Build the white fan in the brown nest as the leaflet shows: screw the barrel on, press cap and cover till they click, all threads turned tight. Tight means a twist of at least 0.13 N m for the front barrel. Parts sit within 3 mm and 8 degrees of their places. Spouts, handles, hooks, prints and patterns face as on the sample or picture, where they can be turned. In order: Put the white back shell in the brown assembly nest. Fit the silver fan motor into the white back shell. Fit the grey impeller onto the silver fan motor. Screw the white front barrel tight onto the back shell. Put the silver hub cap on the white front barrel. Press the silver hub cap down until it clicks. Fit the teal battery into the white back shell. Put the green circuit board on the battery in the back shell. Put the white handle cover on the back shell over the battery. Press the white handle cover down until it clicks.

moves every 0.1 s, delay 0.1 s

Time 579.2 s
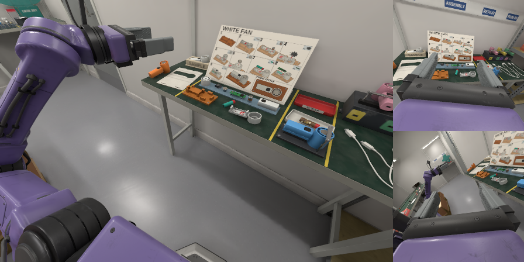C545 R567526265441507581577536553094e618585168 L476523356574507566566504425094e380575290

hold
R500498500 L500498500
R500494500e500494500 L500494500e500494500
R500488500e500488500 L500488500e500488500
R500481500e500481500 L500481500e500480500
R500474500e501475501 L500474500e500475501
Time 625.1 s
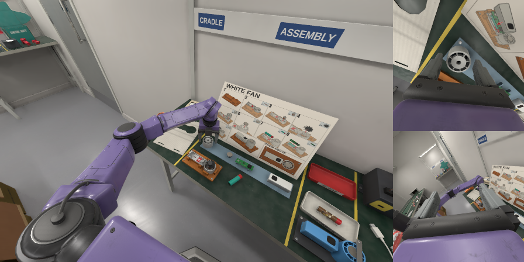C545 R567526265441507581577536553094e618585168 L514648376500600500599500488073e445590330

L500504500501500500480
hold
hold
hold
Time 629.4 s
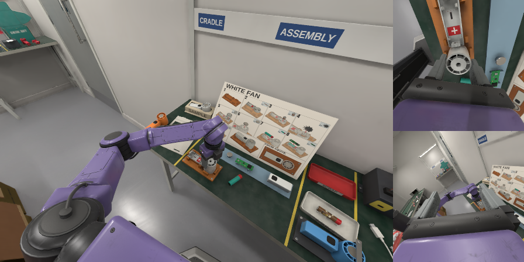C545 R567526265441507581577536553094e618585168 L515641339500600500584500555055e432597327

L499502500500543500500
L499502500500557500500
L499502500500565500500e496488503
L500502500500569499500
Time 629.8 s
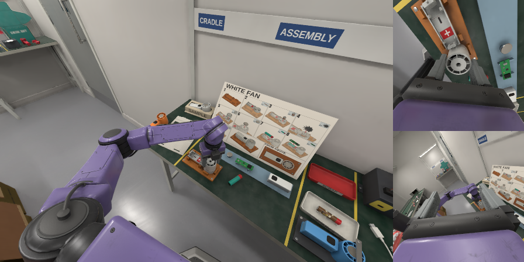C545 R567526265441507581577536553094e618585168 L515642339500600500599500510055e432593328

L500502500500570499500
L500502501500570500500
L500502501500570500500
L500502501500570500500
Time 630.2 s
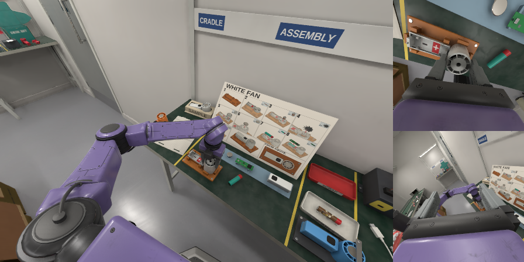C545 R567526265441507581577536553094e618585168 L515642339500600500578500437055e432587329

L500502500500570500500e499488502
L500502500499569500500
L500502500499569500500
L500502500499569500500
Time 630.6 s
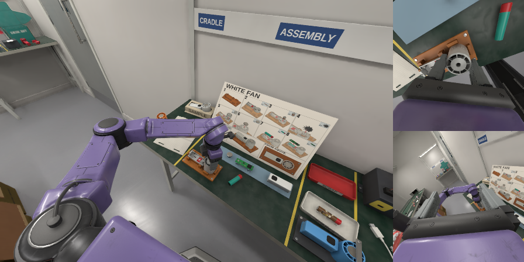C545 R567526265441507581577536553094e618585168 L515642339500600500510500401055e432583330

L500502500500570500500
L500501500500568500500e500488501
L500501500500561500500
L500501500499552500500
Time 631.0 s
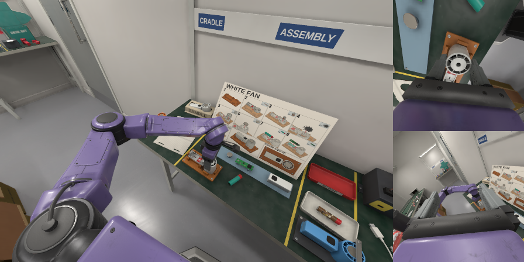C545 R567527265441507581577536553094e618585168 L515642339500600500437500422055e432579330

L500501500500539500500
L500501500500528500500
L500501500500516500500
hold
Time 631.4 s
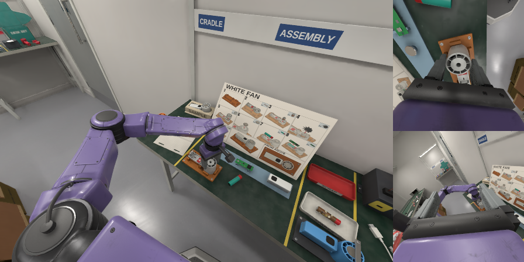C545 R567527265441507581577536553094e618586168 L515643339500600500411500455056e432577331

hold
hold
L500500501
L500500501500502501509
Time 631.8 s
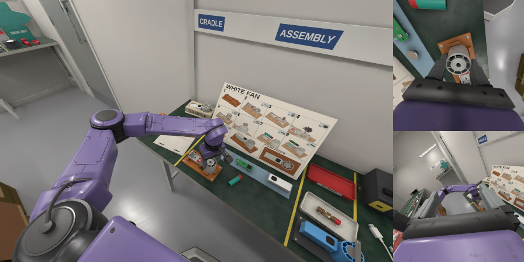C545 R567527265441507581577536553094e618586168 L515643338500600500409500459055e432577331

hold
hold
hold
L500499499
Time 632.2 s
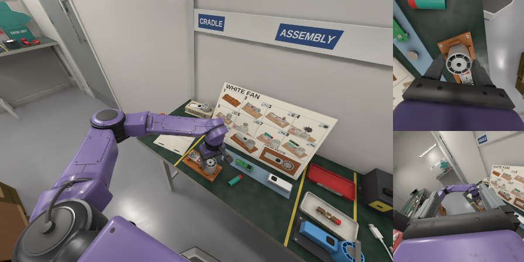C545 R567527265441507581577536553094e618586167 L515643339499600500408499460064e432577331

L500495499
L501490500499499499500
L504481503496496498500
L508474506491491495500
L515475511484483491500
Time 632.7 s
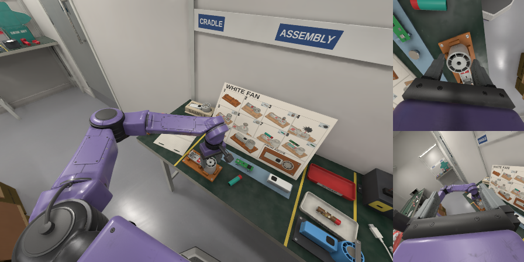C545 R567527265441507581577536553094e618586167 L516639339500600498409499458064e432575331

L521482515478476486481e499518499
L527493519475471481500
L530501522474468478500
L531506525476467475500
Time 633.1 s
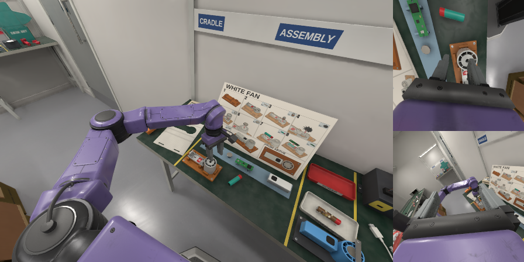C545 R567526265441507581577536553094e618585168 L523633344519595477423500436045e432581330

L532508526478467473500
L532511526482468472500
L531513525485470472500
L527519521489476477500
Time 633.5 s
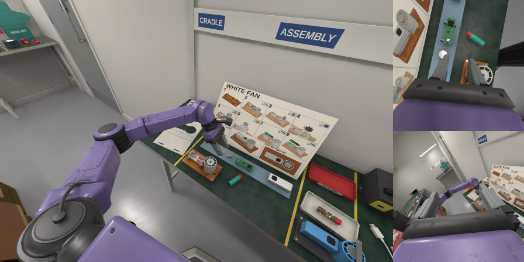C545 R567526265441507581577536553094e618585168 L533635352556577469451500413045e429594327

L522522515493482482500
L515521508497489489500
L509516503499494494500
hold
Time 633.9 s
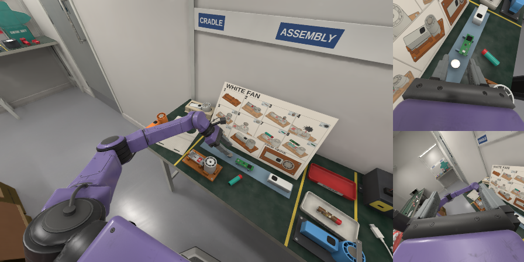C545 R567526265441507581577536553094e618585168 L540642357575562476470500405045e429602323

L502504499
L501501499
hold
hold
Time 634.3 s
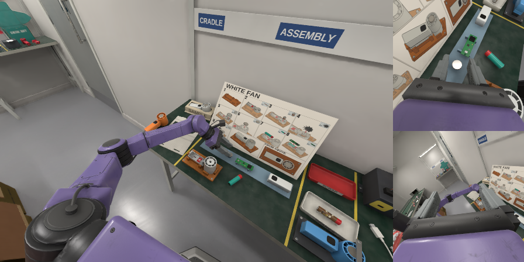C545 R567526265441507581577536553094e618585168 L541643357576561477471500404045e429603323

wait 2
L503507499
L507514498
L508517497
L507514498
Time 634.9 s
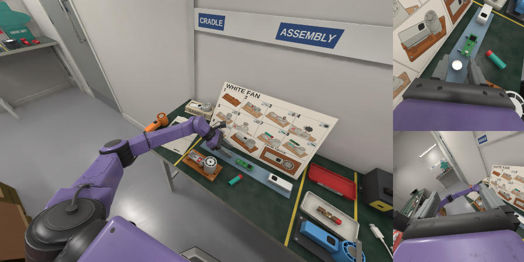C545 R567526265441507581577536553094e618585168 L542647356576561477471500404045e431604323

L504508499
L502504499500500500480
hold
hold
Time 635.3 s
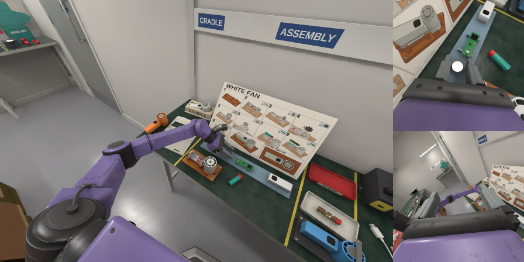C545 R567526265441507581577536553094e618585168 L543649356576561477471500404027e432605323

hold
L500499500
L499496500500500500497
L498490499500499500500
L492478496500494500500
L484468490500487500500
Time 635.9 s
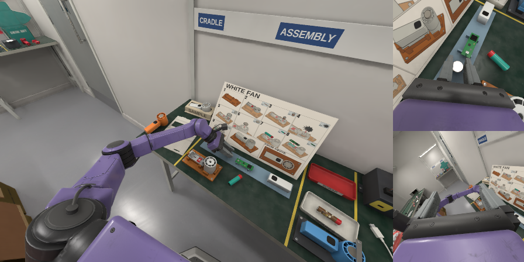C545 R567526265441507581577536553094e618585168 L543646356576561478472500404027e430604323

L470463481500477501500e442485486
L457464473500468501500
L449469467500462500500
L448473465499461499500
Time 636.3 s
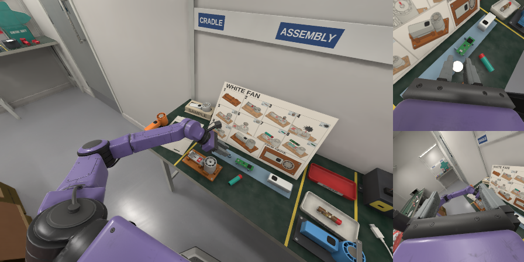C545 R567526265441507581577536553094e618585168 L531635349578563503504501400027e410598317

L455483468499466498500
L465494475499474499500
L479503485499483499500
L489507493
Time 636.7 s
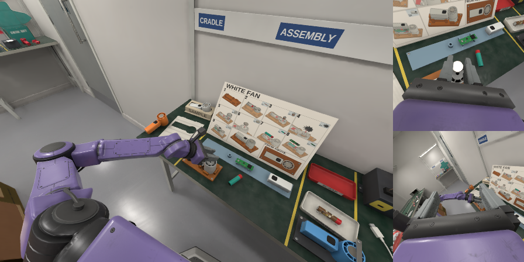C545 R567526265441507581577536553094e618585168 L518631340574561529536500407027e395590308

L496506498
hold
hold
hold
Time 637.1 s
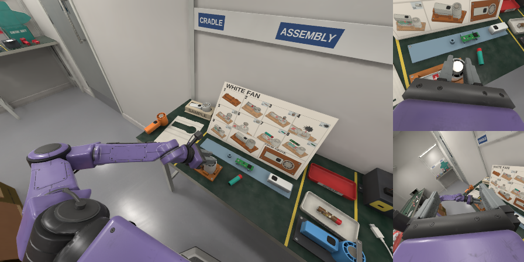C545 R567526265441507581577536553094e618585168 L517632339573561530539500408027e394590307

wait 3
L500501500
L501503500500500501500
L501505499
L501506500
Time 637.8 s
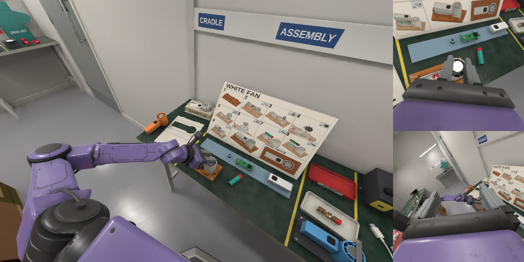C545 R567526265441507581577536553094e618585168 L517633339572562530539500408027e395591308

L500506500
L500506500
L500506499
L500505499
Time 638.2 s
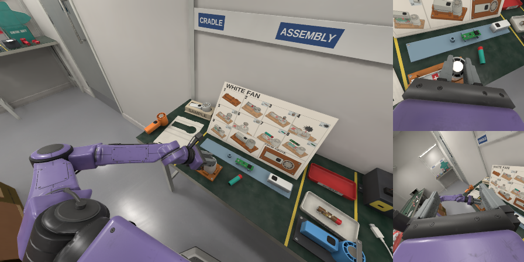C545 R567526265441507581577536553094e618585168 L517635339572562530539500408027e395591308

L500505499
hold
hold
hold
L500503500
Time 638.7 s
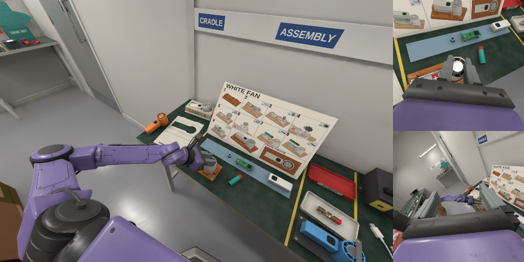C545 R567526265441507581577536553094e618585168 L517635339573561531539500408027e395592308

L500501500499500501509
hold
L500499500
hold
L500498499
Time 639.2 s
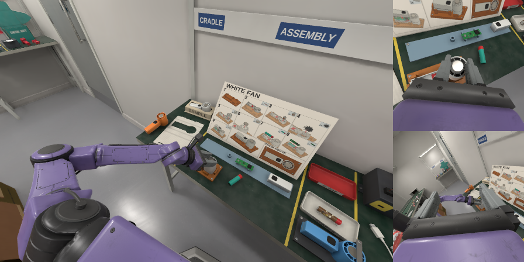C545 R567526265441507581577536553094e618585168 L517635339572562530539500408036e395591307

L499495499
L499493500500500499500
L499494500
hold
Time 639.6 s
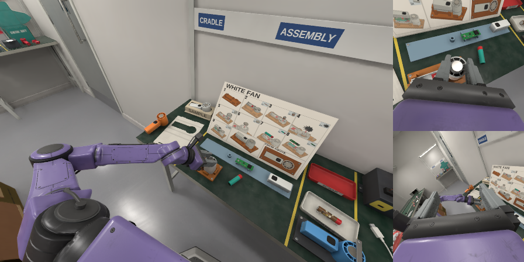C545 R567526265441507581577536553094e618585168 L517634339573562530539500408036e395591307

hold
hold
L500500500500500500473
hold
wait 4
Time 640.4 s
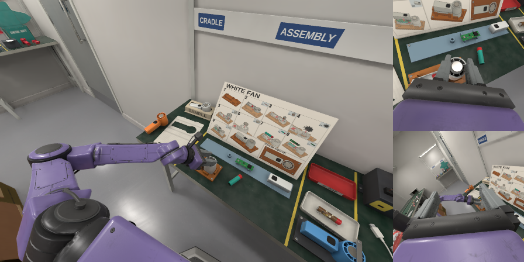C545 R567526265441507581577536553094e618585168 L517633339573561530539500408033e395590307

hold
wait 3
L500503500
L500508500
L500513500
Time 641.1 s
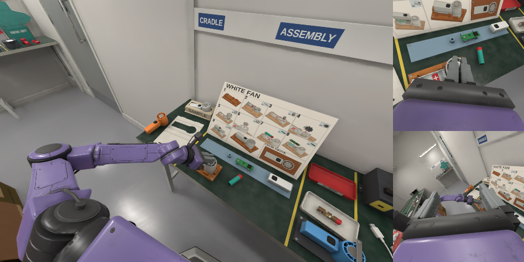C545 R567526265441507581577536553094e618585168 L517634339573561530539500408008e395591307

L499516500
L499519500
hold
L499519503
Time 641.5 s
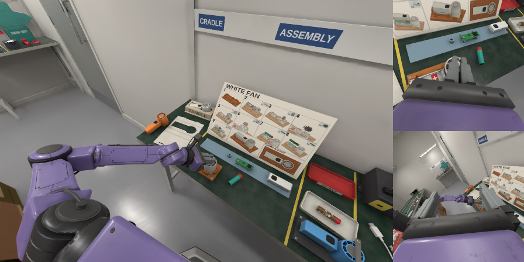C545 R567526265441507581577535553094e618585169 L517635340574559531538501408008e395591308

hold
hold
hold
L498509502
L498501502
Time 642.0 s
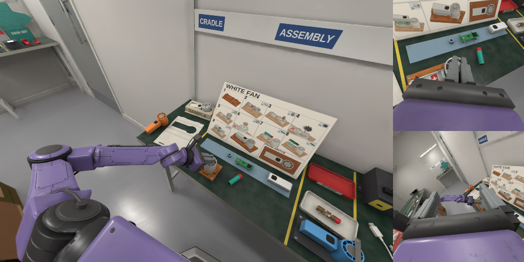C545 R567526265441507581577535553094e618585169 L517635340575558532538501408008e394591308

L500496502
L504493501
L512490494499498502500
L521492485499495503528
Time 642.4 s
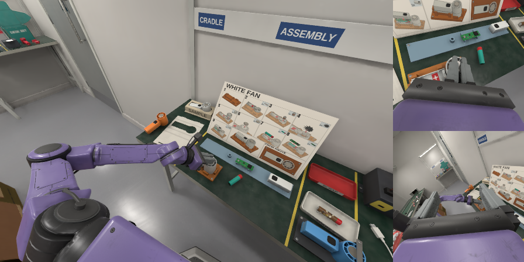C545 R567526265441507581577536553094e618585167 L517633338573561530539499408008e395590307

L535501475499492504500
L546513469498490504500e555544523
L551522468498490504500e564548520
L549527470498490504500e565545514
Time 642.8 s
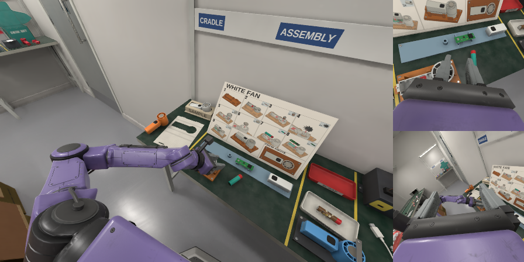C545 R567526265441507581577536553094e618585168 L529634331568565535546500411036e410603315

L539529478499492503500
L528529485
L516524493500497501500
L508517498
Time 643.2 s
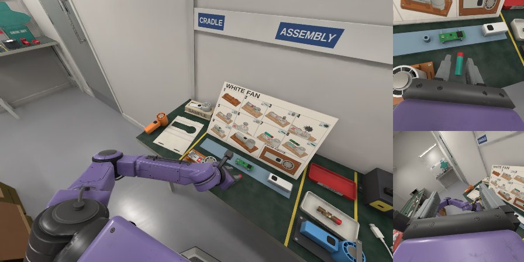C545 R567526265441507581577536553094e618585168 L541644324562567540554500416036e425612317

L502509500
L500504501
L500501500
hold
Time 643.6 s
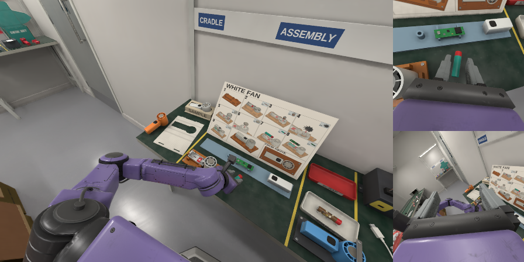C545 R567526265441507581577536553094e618585168 L543647324562568540555500416036e426613316

hold
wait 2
L503507502
L506513504500501500500
L507516504
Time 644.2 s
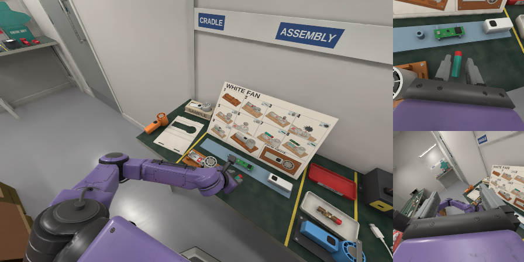C545 R567526265441507581577536553094e618585168 L543649325562568540554500416036e427614316

L505514504
L503509502
L501504501500500500480
hold
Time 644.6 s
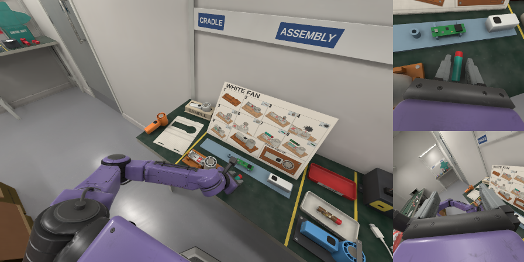C545 R567526265441507581577536553094e618585168 L545652326562568540554500416018e428615316

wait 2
L500499500500500500496
L500496500
L499489500
L498475501500501500500e497492505
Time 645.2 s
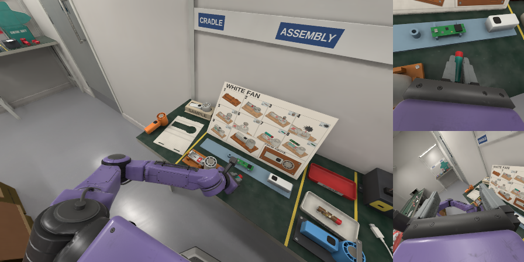C545 R567526265441507581577536553094e618585168 L545651326562568540554500416018e428615316

L495460503500505500500e492483509
L486451509499513500500e477472509
L475450515499522501500e460463506
L464460521499531501500e447459498
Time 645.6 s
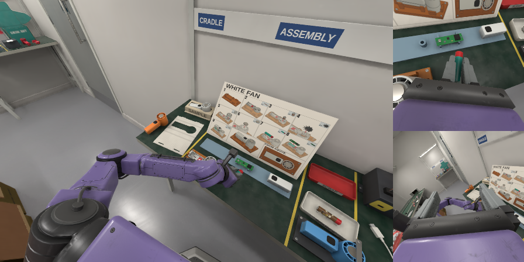C545 R567526265441507581577536553094e618585168 L541638328565568532544500410018e421607319

L456472524500537500500e442458490
L452483526500541499500e449461487
L450488528500542499500e462468488
L448492530499543499500e478479492
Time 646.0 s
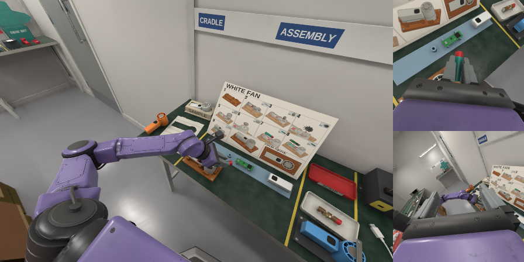C545 R567526265441507581577536553094e618585168 L526630335572569502502500400018e405594315

L446494531499545499500
L445498530499545498500
L451504525499540498500
L461513520499532499500
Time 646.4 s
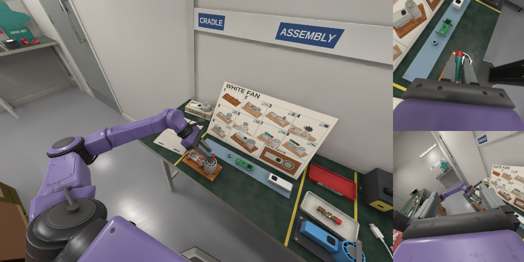C545 R567526265441507581577536553094e618585168 L509630345565569467455500411018e404591315

L475521512500521500500
L486525507500512500500
L494523502
L497517501
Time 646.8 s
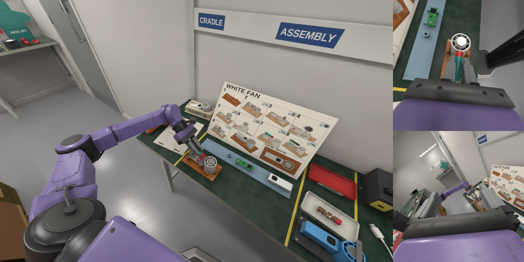C545 R567526265441507581577536553094e618585168 L502636348558568455439500421018e407592318

hold
hold
hold
hold
hold
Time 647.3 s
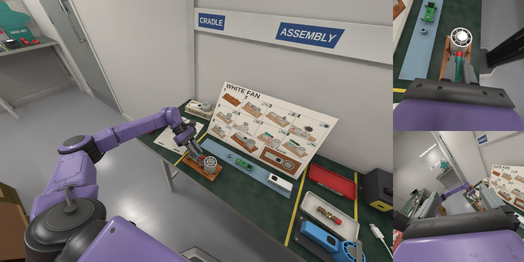C545 R567526265441507581577536553094e618585168 L502639348558568455439500421018e408593318

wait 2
L500501500
L500503500
L500506499
L500507499
L500507500
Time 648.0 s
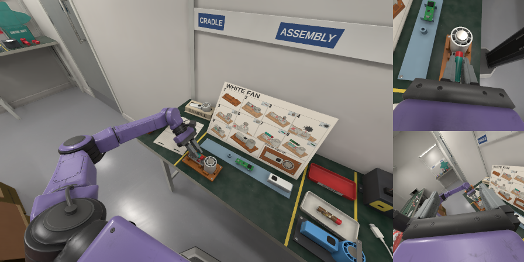C545 R567526265441507581577536553094e618585168 L502640348558568455439500421018e408593318

L500507500
L500507500
L500508500
L500510500
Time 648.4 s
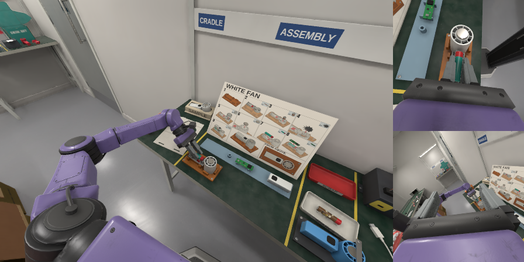C545 R567526265441507581577536553094e618585168 L502641349558568455439501421018e408594318

L500512500
L500513500
L500500501
hold
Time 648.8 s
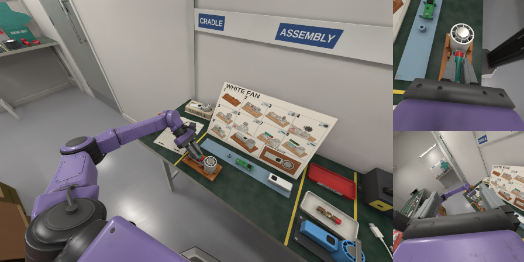C545 R567526265441507581577536553094e618585168 L502643349558568455439501421018e408594318

hold
hold
hold
hold
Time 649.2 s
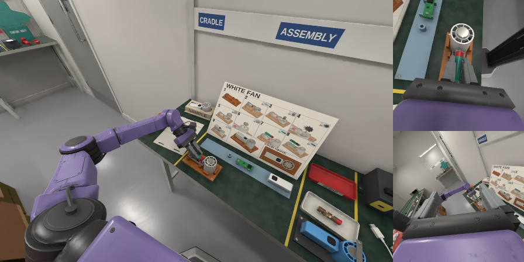C545 R567526265441507581577536553094e618585168 L502642348558568455439500421018e408593318

hold
hold
L500496499
L500493499
L500490499
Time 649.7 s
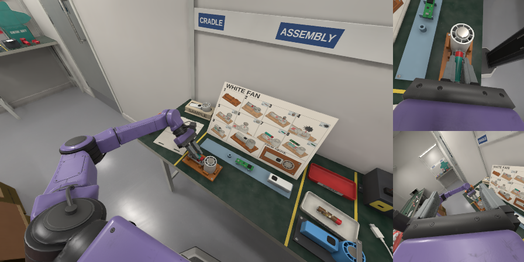C545 R567526265441507581577536553094e618585168 L502641348558568455439500421018e408593318

L500490499
L500492500
hold
L500498500
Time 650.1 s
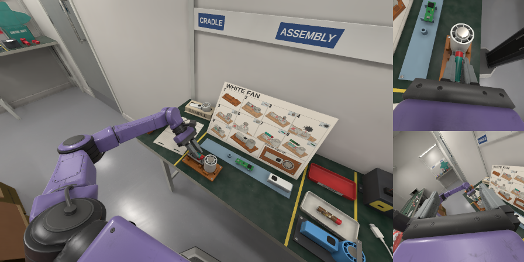C545 R567526265441507581577536553094e618585168 L502639348558568455439500421018e408592318

hold
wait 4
L499501500500499499500
L499503500
L499504500500499498500
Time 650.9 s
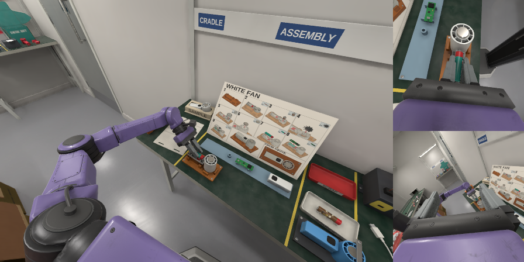C545 R567526265441507581577536553094e618585168 L502639348558568456439500421018e407592317

L499505500
L500506500
L500507500
L500507499
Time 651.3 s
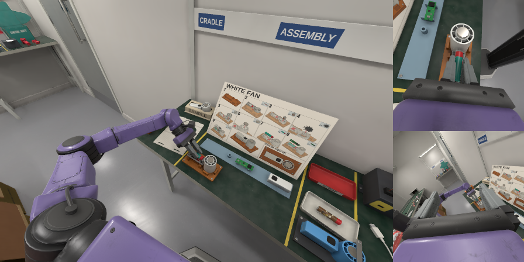C545 R567526265441507581577536553094e618585168 L502641348559567456439501420018e407593317

L500507500
L500505500
L500503500
hold
